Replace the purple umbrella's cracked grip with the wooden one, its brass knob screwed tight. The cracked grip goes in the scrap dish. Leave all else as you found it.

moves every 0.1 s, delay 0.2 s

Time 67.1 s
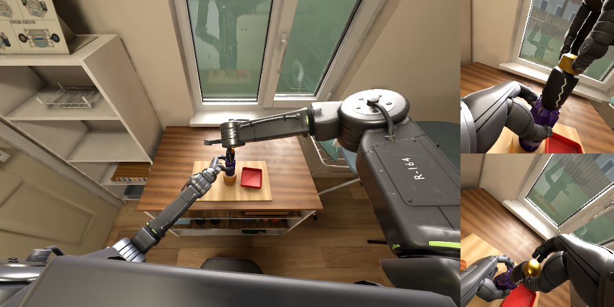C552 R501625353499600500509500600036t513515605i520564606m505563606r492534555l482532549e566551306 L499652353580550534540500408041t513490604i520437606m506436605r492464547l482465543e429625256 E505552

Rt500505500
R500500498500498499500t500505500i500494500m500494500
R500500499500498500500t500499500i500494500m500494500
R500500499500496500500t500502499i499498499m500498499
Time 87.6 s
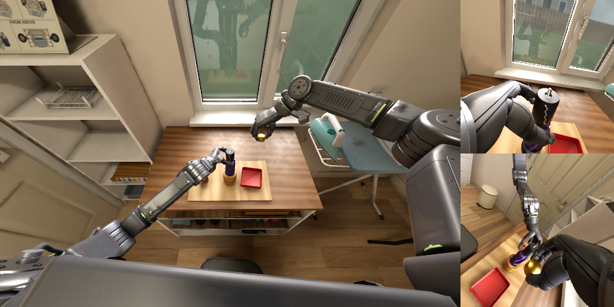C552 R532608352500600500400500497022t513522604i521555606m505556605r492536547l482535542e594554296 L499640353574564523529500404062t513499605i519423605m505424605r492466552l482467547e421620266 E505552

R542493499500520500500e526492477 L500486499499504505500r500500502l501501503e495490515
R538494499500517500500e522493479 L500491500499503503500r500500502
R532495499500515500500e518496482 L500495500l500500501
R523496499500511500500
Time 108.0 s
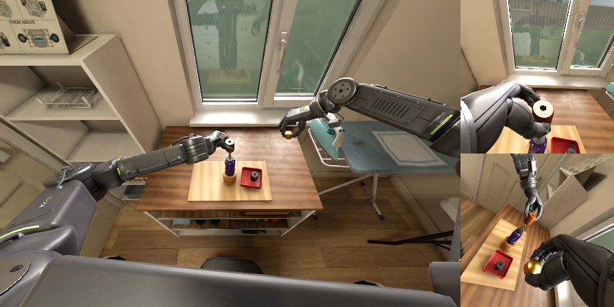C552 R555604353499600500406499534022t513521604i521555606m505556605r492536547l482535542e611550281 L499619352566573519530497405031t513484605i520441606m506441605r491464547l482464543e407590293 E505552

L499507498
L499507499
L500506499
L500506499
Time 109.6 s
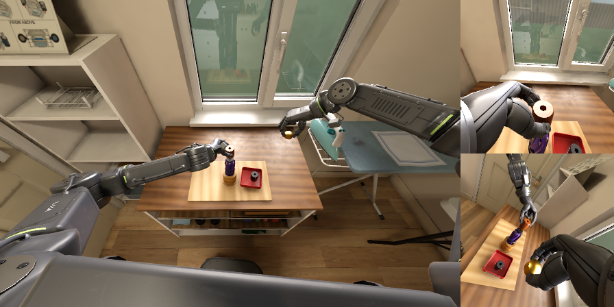C552 R555604353499600500406499534022t512521604i521555605m505556605r492536547l482535542e611550281 L499629352566573519530497405031t513484605i520441606m506441605r491464547l482464543e408594290 E505552

L500506498
L500507498
L500507499
L499507499
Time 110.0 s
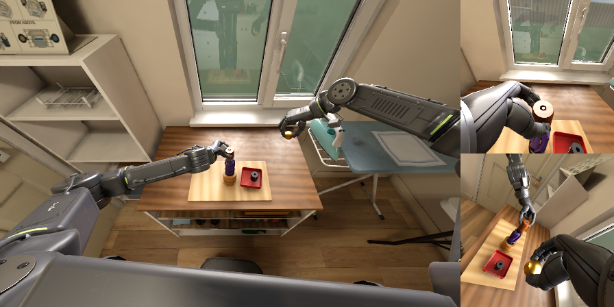C552 R555604353499600500406499534022t512521604i521555605m505556605r492536547l482535542e611550281 L499631352566573519530497405031t513484605i520441606m506441605r491464547l482464543e408595290 E505552

L499506499
L499505498
L500504499t502479495m499508498
hold
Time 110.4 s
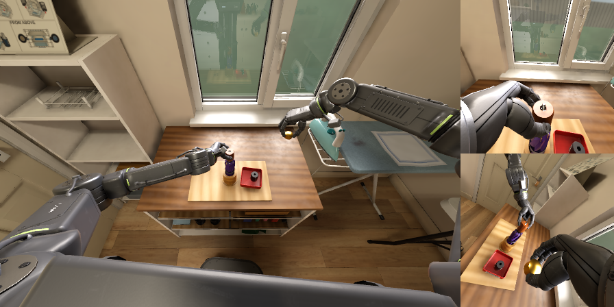C552 R555604353499600500406499534022t512521604i521555605m505556605r492536547l482535542e611550281 L499633352566573519530497405031t513484605i520441606m506441605r491464547l482464543e408596290 E505552

L500502499
L499499499
hold
hold
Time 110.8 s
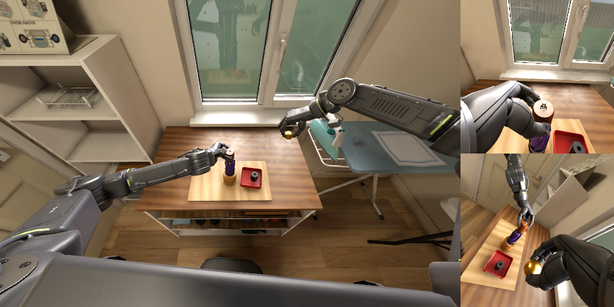C552 R555604353499600500406499534022t512521604i521555605m505556605r492536547l482535542e611551281 L499634353566573519530498405031t514484605i521441606m505441605r491464547l482464543e409596290 E505552

hold
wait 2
R495499499500498500500 L500500499t500489498i499506499m500504499
R489499499500495500500 Lt501500500i500501500m500501500
R481499499500492500500 Lt500501500i500499500m500499500
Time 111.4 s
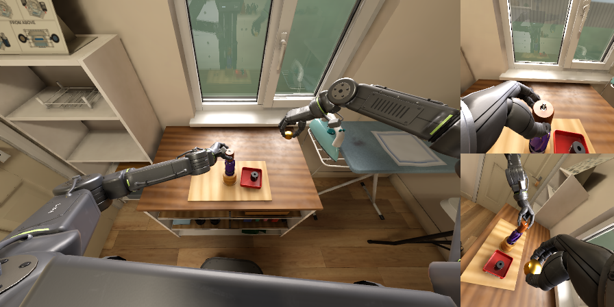C552 R555604353499600500406499534022t512521604i521555605m505556605r492536547l482535542e611551281 L498634352566573519530497405031t513484605i521441606m505441605r491464547l482464543e408596290 E505552

R475499498500489500500 Lt500501500i500498500m500498500
R468499498500485500500 Lt500501500i500498500m500497500
R462499498500483500500 L500500498t500502500i500497500m500497500
R459500498500481500500e472502523 L499503498501499499500t500507500i500491500m500492500r500502502l500502502
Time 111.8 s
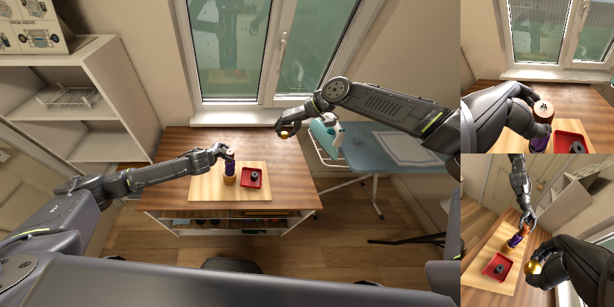C552 R550604353499600500404499527022t512521604i521555605m505556605r492536547l482535542e608551284 L499634352566573519530497405035t514486605i521439606m505440605r491464547l482464543e408596290 E505552

R458500498501481500500 L499507498502499497500t499511500i499487500m500487500r500503503l500501502
R458500498501481500500 L499513499503498494500t499511499i499487499m500487500r500501505l501502505
R458499498501481500500 L499518498503497492500r500500503l501501503
R458499498500481500500 L499520498504497491500t500503500r500500502l500500502
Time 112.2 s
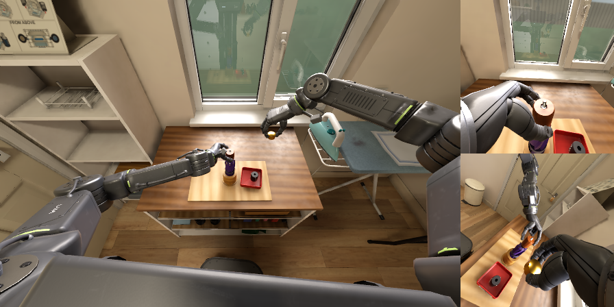C552 R537605352499600500400500506022t512521604i521555605m505556605r492536547l482535542e600552291 L499635352566572520531498405049t513493605i521430606m505431605r491466549l481466544e409597289 E505552

R459499498500481500500t502515496i498492498 L499521498505497491500i500499500r500500502l500500501
R459500498500481500500e459503519 L499521498505497491500l500500501
R459499498500481500500e456502519 L499522498505496491500r500500502l500500501e505514487
R459499498501481500500e453501517 L500522498504496491500r500500502l500500501e509520482
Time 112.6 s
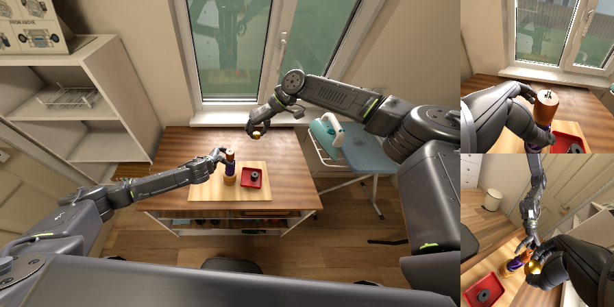C552 R522605352500600500402500481022t513521604i520555605m505556605r492536547l482535542e585554300 L499642352573564525534499406064t513500605i520422605m505423605r491466553l482467548e410604282 E505552

R459499498501481500500e451502515 L500521498504496491500l500500501e511521480
R464499498501484500500e455499512 L500518498504497492500
R470499497500486500500e458497509 L500513498503498494500l501500501
R478499497500490500500e468496506 L500508498502498497500
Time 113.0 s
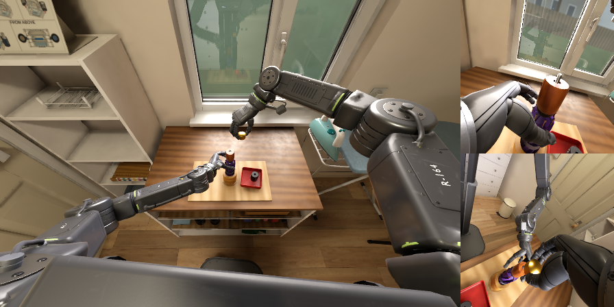C552 R510605352500600500407500462022t513521604i520555605m505556605r492536547l482535542e574554304 L499648352577556531537499407064t513499605i520422605m505423605r491466555l482467549e412609277 E505552

R485499498500493500500e475498504 L500503498
R492500498501496500500e485501502
R497499499
hold
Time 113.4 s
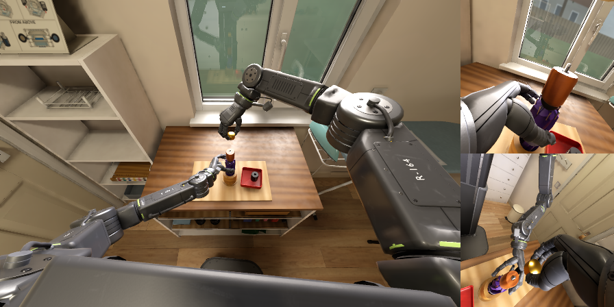C552 R501604352500600500413500450022t513521604i520555605m505556605r492536547l482535542e563553307 L499651352579551534539500408064t513499605i520422605m505423605r491466555l482467550e414613273 E505552

R501499498500500500500
hold
hold
hold
hold
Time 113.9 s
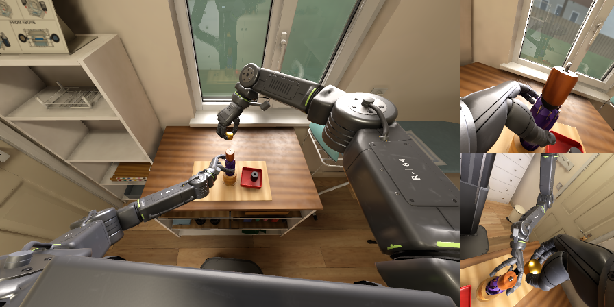C552 R500604352500600500414500448022t513521604i520555605m505556605r492536547l482535542e561553307 L499652352579551534540500408064t513499605i520422605m505423605r491466555l482467550e414613273 E505552

R502500499 L502499499
hold
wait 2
R501499498
hold
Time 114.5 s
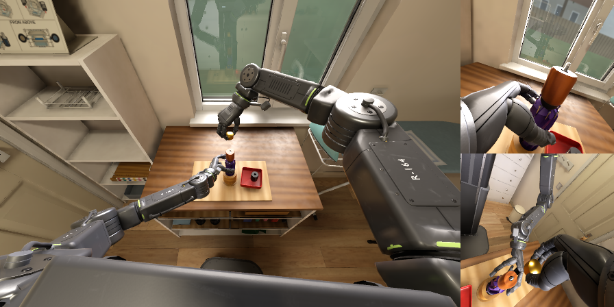C552 R500605352500600500414500448022t513521604i520555605m505556605r492536547l482535542e561553307 L499652352579551534540500408064t513499605i520422605m505423605r491466555l482467550e414613273 E505552

hold
R501503498t501522492i498488496m500489495l500500501 L500499499501501500500t500496500i500506500m501505500
R501508498t502528489i498485495m500486494 L500499500
R501515498t502528489 Lt500496500i500506500m500505500
R501519498t503528489i497484495m499485494 Lt500496500i500506500m500505500
R500523498i497485495 Lt500496500i500505500m500505500
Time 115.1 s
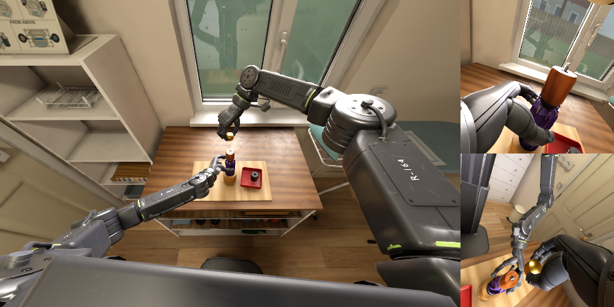C552 R500606352500600500414500448021t513522604i521555605m505556605r492536547l481535543e562554307 L499652352580550534539500408056t513496605i520428605m506427605r491466555l482467550e414613273 E505552

R500524498 Lt500496500i500505500m500505500
R501524498 Lt500496500i500505500m500505500
R501522498 Lt500496500i500505500m500505500
R501518498 Lt500501500i500500501m500505500
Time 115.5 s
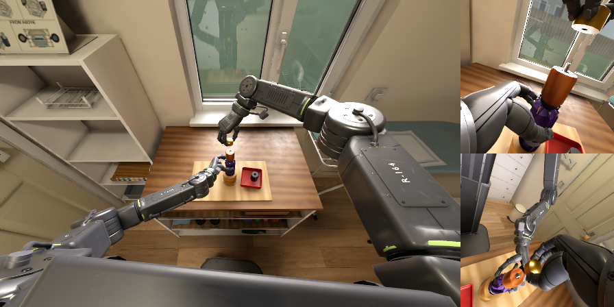C552 R500614352500600500414500448020t512522604i520555605m504556605r492536547l481535543e561558307 L499652352580550534539500408046t513492605i520434605m505433605r491466555l482467550e414613273 E505552

R501514498 Lt500494500i500502500m500502500
R501510498 Lt501482498i499508499m500507498r500500498l500500499
R501506499 Lt502471494i499514497m499512496l500500498
Lt502469492i499515496m499514495r500500497
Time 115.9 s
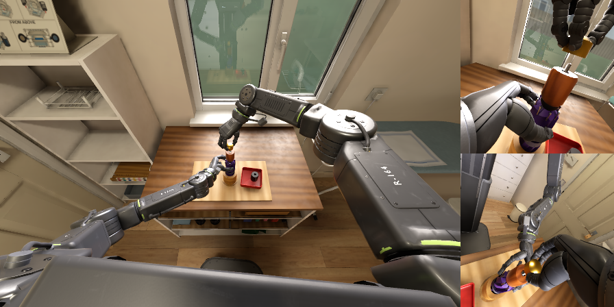C552 R500620352500600500414500448020t512522604i520555605m504556605r492536547l481535543e560562307 L499651352580550534539500408043t513491605i520435606m505435606r491466555l482467550e414613273 E505552

R500501499 Lt502468492i498517496m499516495l501500498
R500500498 L500500499500500499500i498517496m500516495r500500498l501500498
Lr500500498
Lr500500498l500500498
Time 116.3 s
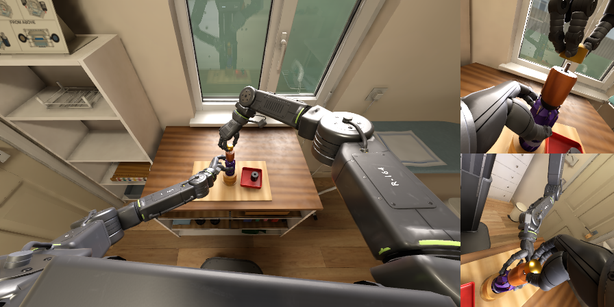C552 R500622352500600500414500448020t512522604i520555605m504556605r492536547l481535543e559563307 L499651352580550534539500408040t513489605i520436605m505436605r492466552l482467547e414613273 E505552

hold
Lr500500498l500500498
hold
hold
Lr500499499l500499499
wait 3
R502500498 Lt503468491r500499499l500499499
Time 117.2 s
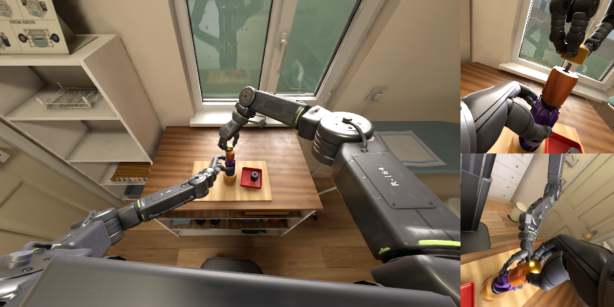C552 R500622352500600500414500448020t512522604i520555605m504556605r492536547l481535543e559563307 L499652352580550534539500408040t513489605i520436605m505436605r492466548l482466543e414613273 E505552

hold
R502502498500500501500
R502503499
R501504499
R501504499
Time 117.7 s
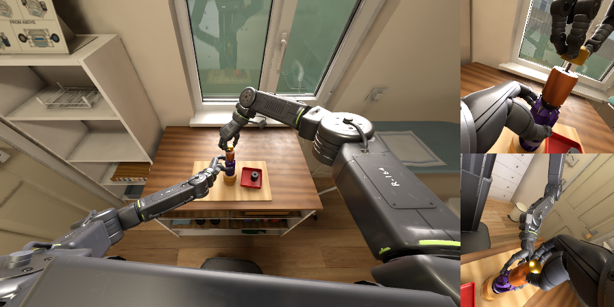C552 R500622352500600500414500448020t512522604i520555605m504556605r492536547l481535543e559564306 L499652352580550534539500408040t513489605i520436605m505436605r492465547l482465542e414613273 E505552

R500505498
R501505498
R501504498
hold
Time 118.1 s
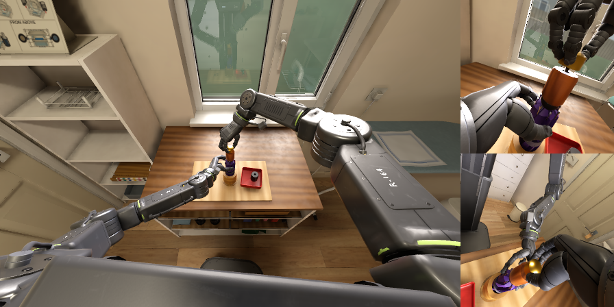C552 R501624352499600500414499448020t513522604i520555605m504556605r492536547l481535543e559565306 L499652352580550534539500408040t513489605i520436605m505436605r492465547l482465542e414613273 E505552

hold
Rt501526490m501486494l500500499
Rt501523492i498487496m501488495
Rt501520493i498489496m500489495
Rt501519494i498490497m499490496e498507499
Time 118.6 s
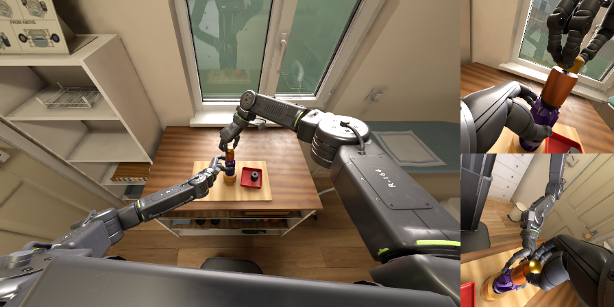C552 R501625352499600500414499448020t512522604i520554605m505556605r492536547l481535543e559565306 L499652352580550534539500408040t513489605i520436605m505436605r492465547l482465542e414613273 E505552

R501500498500504499500t501518495
R501500498500510500500t501517495i498491497
R500500499500519500500i498492498m500491497
R501500499500530500500t502517496
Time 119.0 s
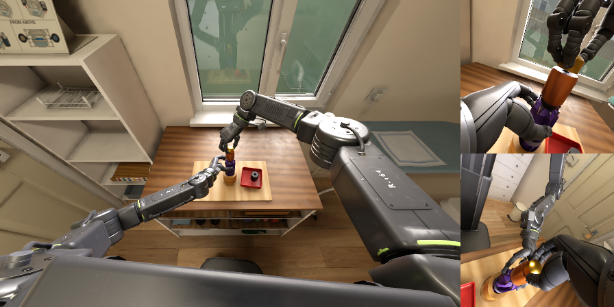C552 R501625352500600500413500450021t511521604i521554605m505556605r492536547l481535542e561567306 L499652352580550534539500408040t513489605i520436605m505436605r492465547l482465542e414613273 E505552

R501500499500544499500t502516496m500492497
R501500498500555500500e545483492
R501500498500558500500
R500500498500557501500t503516496
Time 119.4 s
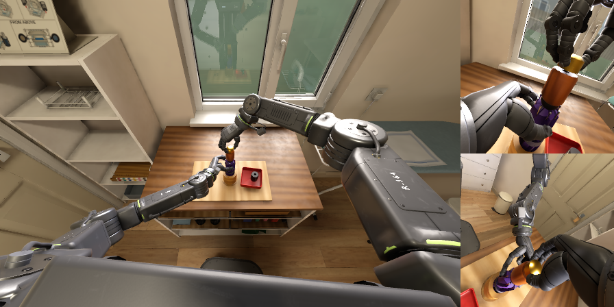C552 R501625352501600500403501477021t511521604i520554605m505556605r492536547l481535542e569566305 L499652352580550534539500408040t513489605i520436605m505436605r492465547l482465542e414613273 E505552

R499500498500553501500e503450501
R500500497500549501500 L500499499
R500500496500545501500e486461503
R500501497500548501500
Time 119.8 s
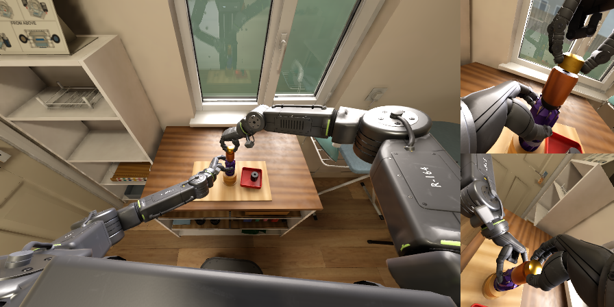C552 R500625352501600500409501542021t511521604i520554605m505556605r492536547l481535542e578555304 L499652353580550534539500408040t513489605i520436605m505436605r492465547l482465542e414614273 E505552

R500500498500556501500
R499500500501563500500e480515506
R499500500501566500500
R499500499501554500500
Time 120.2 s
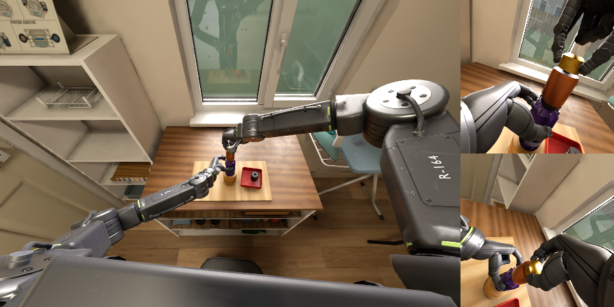C552 R500625352500600499445501583021t511521604i520554606m505556605r492536547l481535542e575547304 L499652352580550534539500408040t513490605i520437605m505437605r492465547l482465542e415613273 E505552

R499500498501533500500
hold
hold
R502500498t504516496
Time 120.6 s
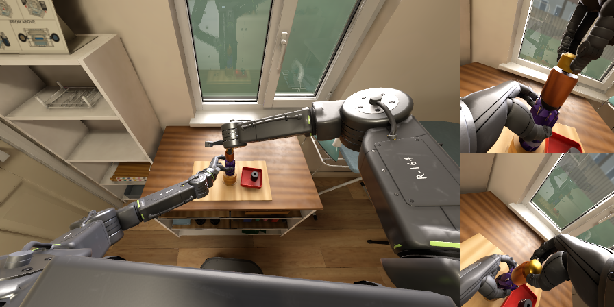C552 R500625352499600500504500600021t511521604i520554606m505556605r492536547l481535542e567551306 L499651352580550534539500408040t512490605i520437605m505437605r492465547l482465542e414613273 E505552

hold
R501500499499499500500t503511497i499494498m500494498
R501499499499494500500t500503500i500498500m500498500
R501499500499485500500t499499500i500501500m500501500e510495498
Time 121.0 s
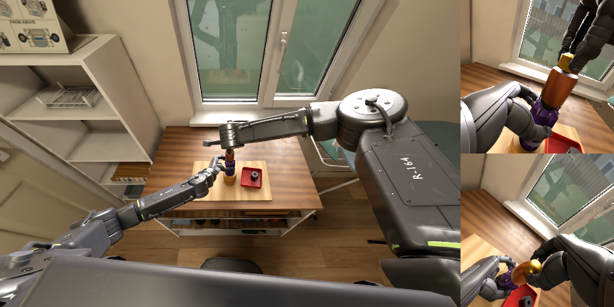C552 R500625352500600501508499600021t512521604i520554606m505556605r492536547l481535542e565551307 L499651352580550534539500408040t512490605i520437605m505437605r492465547l482465542e414613273 E505552

R502499500500465500500t499499500i500501500m500502500
R502499500500448500500t499498500i500502500m500502500e525487494
R502499498500442500500t500498500i500502500m500502500
R501498498500444500500t500495500i500508500m500505500r500500501l500500501e513481495
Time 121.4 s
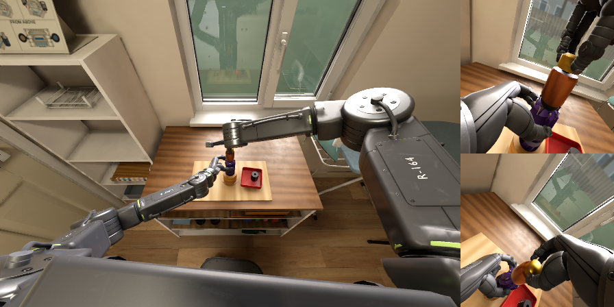C552 R500625352500600499492501600025t511519605i520556606m505558605r492536547l481535542e568550306 L499652352580550534539500408040t512490605i520437605m505437605r492465547l482465542e415613273 E505552

R501498498500449501500t501496500m500505500r500498503l500499503e502482498
R501497501501454501500t501498500m501504500r500497504l501498505e501492499
R500497502502457502500i499501500m501501500r500499504l501499503
R500498501501459502500r500500503l501499504
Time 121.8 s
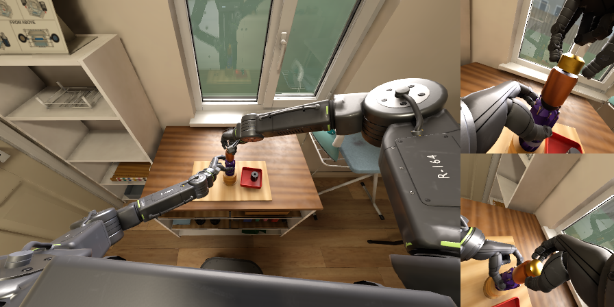C552 R500625351501600498433502574034t511515605i520562606m505563605r492536548l481535544e574545304 L499651352580550534539500408040t513490605i520437605m505437605r492465547l482465542e414613273 E505552

R501499499500453501500m500499500r500500502
R502499498500443500500r500500502e489552501
R501499498500433501500r500500502l500500501
R499500497500428502500l500500501e440529509
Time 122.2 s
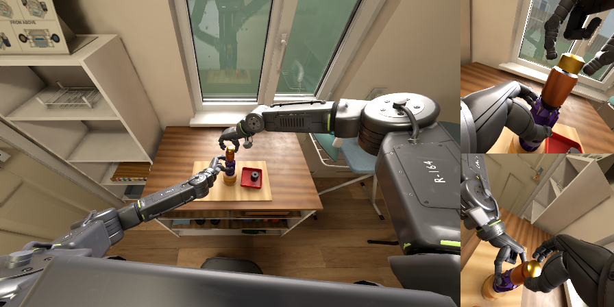C552 R500625352501600500406501534036t512515605i520564606m505564605r492534553l482533548e577554304 L499652352580550534539500408040t513490605i520437605m505437605r492465547l482465542e414613273 E505552

R498499497500441502500r500500502
R499499497500464501500
R500499497
hold
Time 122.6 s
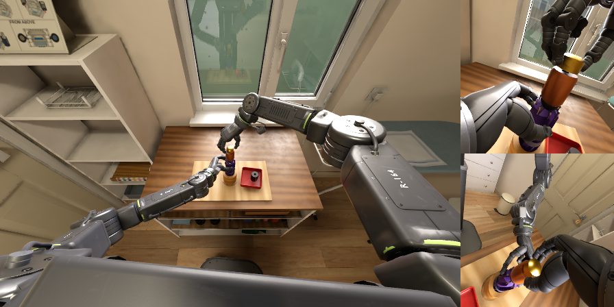C552 R500625352500600500408500460036t512515605i520564606m505563605r492534555l482533550e563565306 L499651352580550534539500408040t513490605i520437605m505437605r492465547l482465542e414613273 E505552

hold
hold
Rt501504500i500495500m500497500
R500499499501501500500t501506500i500493500m500495500
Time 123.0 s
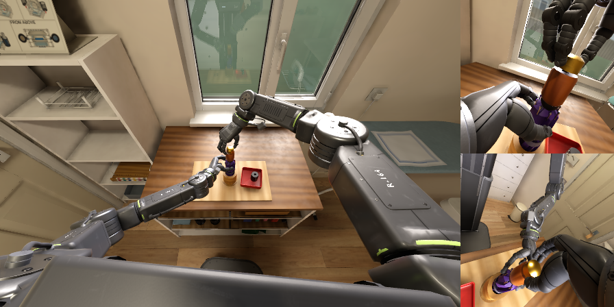C552 R500625352500600500415500448036t512515605i520564606m505563605r492534556l482533550e558566306 L499652352580550534539500408040t513490605i520437605m505437605r492465547l482465542e414613273 E505552

R501499498501502500500i500493500m500495500
R501499498500503500500t500500499i500493500m500495500
R501499498500504500500t500499500i500493500m500495500
R501499498500506500500i500498499m500495500
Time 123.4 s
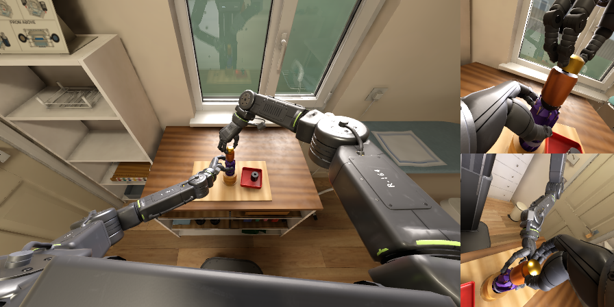C552 R500625352500600500414500449026t513519605i520557606m505558605r492534556l482533550e559565306 L499652352580550534539500408040t513490605i520437605m505437605r492465547l482465542e414613273 E505552

R501499498500509500500m500495500
R501499499500515500500m500495500
R501499499500532500500t501506499i500495499m500498499
R501499499501550500500t501512498i499492499m500497498r500500498l500500499e543484495
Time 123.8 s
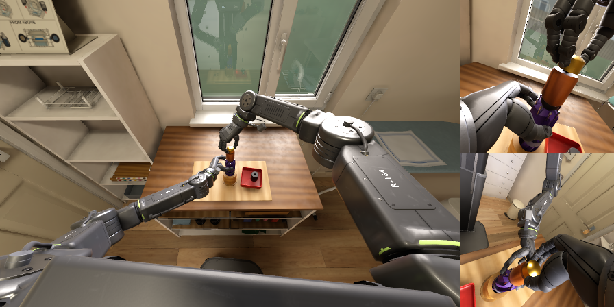C552 R500625352500600500411500454025t512516605i520555606m505554606r492534556l482533550e561565306 L499652352580550534539500408040t513490605i520437605m505437605r492465547l482465542e414613273 E505552

R501499499501563500500t502517496i499491498m500495497l501500498
R501499498501566501500t503517496i499491497m500494497r500500497e526448497 Le502500501
R500499497501557502500l501500498
R500498497501547502500m499494497r500500498l500500498
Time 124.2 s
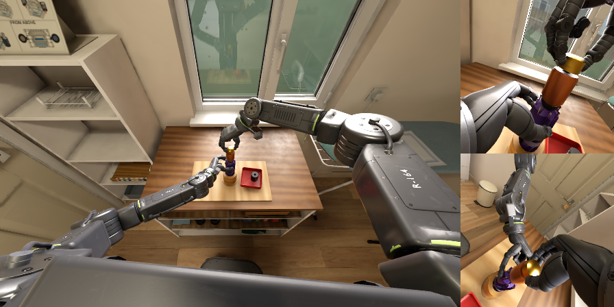C552 R500625353502600500400502500022t511518605i520553606m505553605r492534554l482533549e573561304 L499652352580550534539500408040t513490605i520437605m505437605r492465547l482465542e414613272 E505552

R501498497500538502500r500500498l500500498e474447501
R501499497499535501500t504515496r500500498l500500498e484473500
R501500497499542500500e499506501
R501499498500554500500i498490497r500500498l500501498
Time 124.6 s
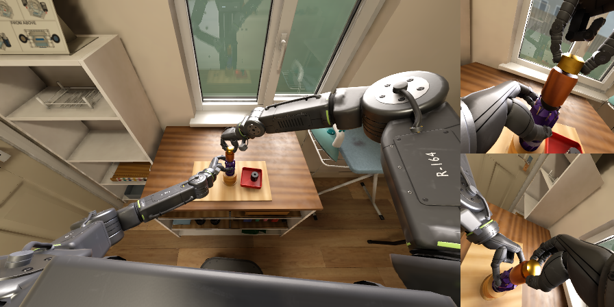C552 R500625352501600501418500557021t511519604i521553605m505552605r492534552l482533547e571541305 L499652352580550534539500408040t512490605i520437605m505437605r492465547l482465542e414613273 E505552

R501498500502565501500e496534505 Li498514497m499514496r499499499
R500498501502570501500
R500498501502556500500t505515497m500494498r500501498l500501499
R499498499501533500500
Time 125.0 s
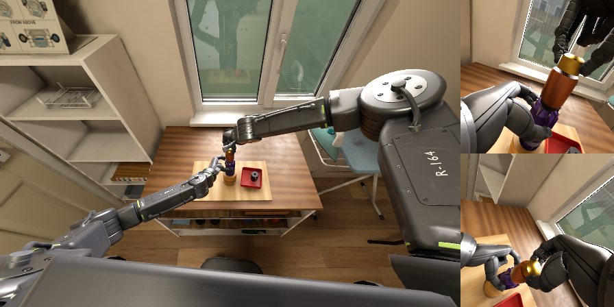C552 R500625352501600499460501592021t511519604i521553605m505552604r492534549l482534544e570544305 L499651352580550534539500408040t512490604i520437605m505437605r492465547l482465542e414613273 E505552

hold
hold
hold
Rt505515497i497489497r499501499l500500499
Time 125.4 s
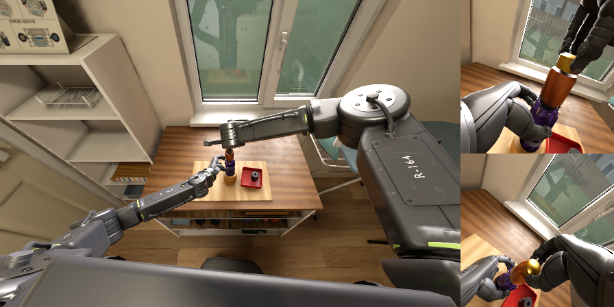C552 R500625352500600501508499600021t512519604i521553606m505552605r492535548l482535543e565549306 L499651352580549534539500408040t512490604i519437605m505437605r491464547l482465542e415613273 E505552

R501498498500499499500t504510498i498493498m500496499r500501499
R501498499500494499500t501502500i500498500m500499500r501500500l500500501
R501499499500483500500t500499500i501500500m500501500r500499501l500500501
R501499499499463500500t499498500i501501500m500501500
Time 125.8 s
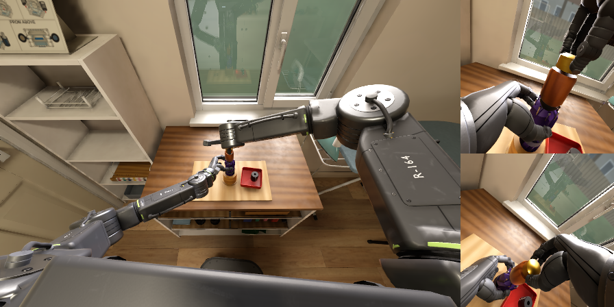C552 R500625352500600501508499600021t512519605i520554606m505553605r491535547l482535543e565549307 L499651352580550534539500408040t512490604i519437605m504437605r491464547l482465542e414613273 E505552

R502499498499447500500i500502499m500502499e527491494
R502499498499441500500t500498499i500502499m500502499
R502500497500443500500t500495499i499508499m500508499r500500502l500500501
R501499499500448501500t501497500i499507500m500509500r500499503l501499502
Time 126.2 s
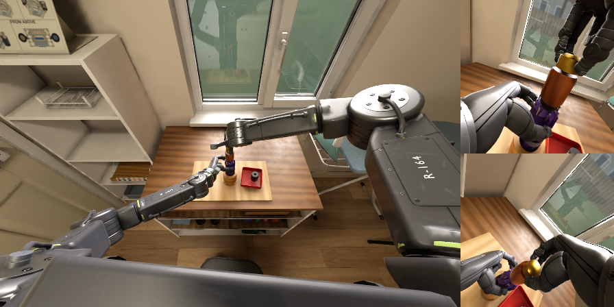C552 R500625352501600500474501597026t512517605i521556606m505555605r492534548l481535544e571548305 L499651352580550534539500408040t512490604i519437605m504437605r491464547l482465542e414613273 E505552

R500499501501453501500t501500500m501508500r500499503l500499502
R500497502501456501500m500502500r500500505l501498504
R500498500500456501500m500499500r500500504
R502499499500447500500l501499503
